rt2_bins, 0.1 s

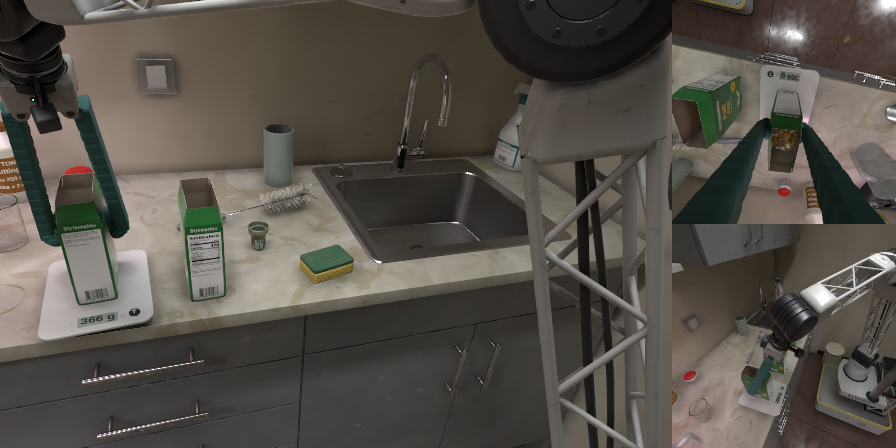R 644 622 1049, 40 3 -92, -9 100 0, 66. Camera -115 461 1471, 81 -30 -50, -31 -95 8

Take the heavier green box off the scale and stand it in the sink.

0 128 128 136 128 128 127 174
